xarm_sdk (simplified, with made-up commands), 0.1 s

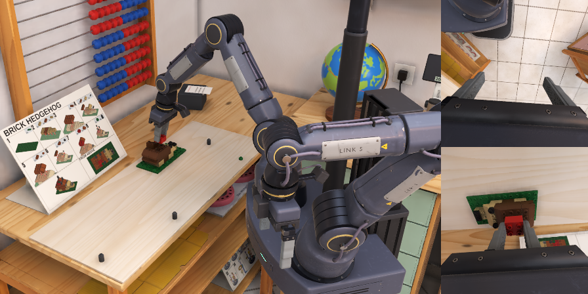R 339 -605 125, 15 -15 -98, 69 72 0, 30. L 241 270 337, 0 0 -100, 0 100 0, 110. Base. Camera 564 1016 1021, -23 -83 -50, -97 26 1
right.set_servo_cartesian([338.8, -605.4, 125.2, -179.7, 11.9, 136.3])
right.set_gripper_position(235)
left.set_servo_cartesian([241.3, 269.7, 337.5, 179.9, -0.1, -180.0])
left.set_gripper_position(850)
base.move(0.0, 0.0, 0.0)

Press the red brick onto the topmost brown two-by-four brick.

right.set_servo_cartesian([340.4, -605.3, 125.6, -179.7, 11.9, 136.4])
right.set_gripper_position(0)
